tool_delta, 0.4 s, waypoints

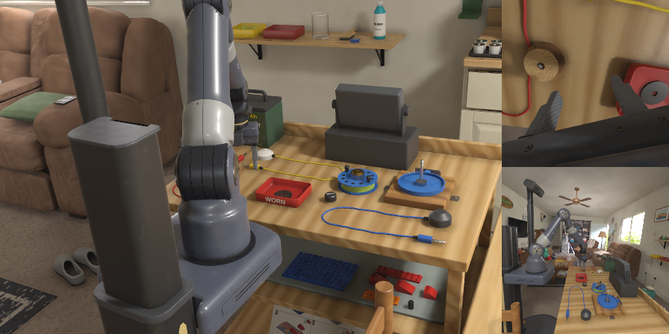R -88 682 1461, 0 100 0, 100 0 -4, 68. Base. Camera 751, -4 43 90, 100 9 0

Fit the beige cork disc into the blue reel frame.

R535444505501500500500 B500500500
